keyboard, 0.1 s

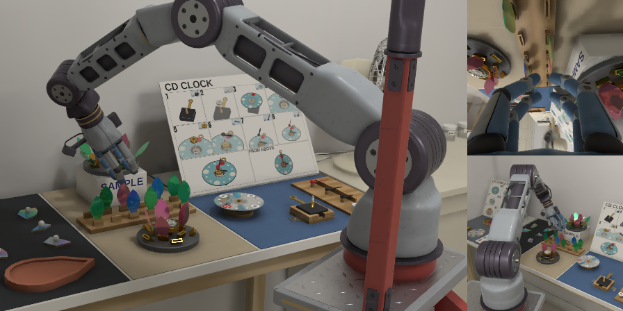R -228 581 1671, 41 86 29, -55 -3 84, 13, tips 18 -14 147, 18 14 147, -18 14 146, -18 -14 147. Base. Camera 1516, 1 30 95, 100 -4 0

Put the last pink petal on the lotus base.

> f3 w1 x1
